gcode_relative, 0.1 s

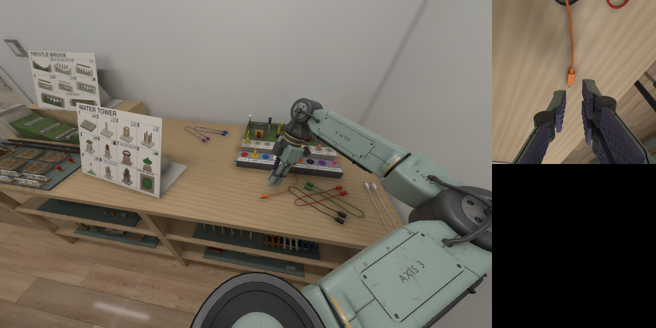R 643 -25 93, -25 27 -93, -90 -41 12, 18. Base. Camera 238 13 532, 72 11 -68, 15 -99 0

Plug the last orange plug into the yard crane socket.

G91 G1 X-1.4 Y1.7 Z-1.4 A0.5 B0.2 C-0.4 S17.4
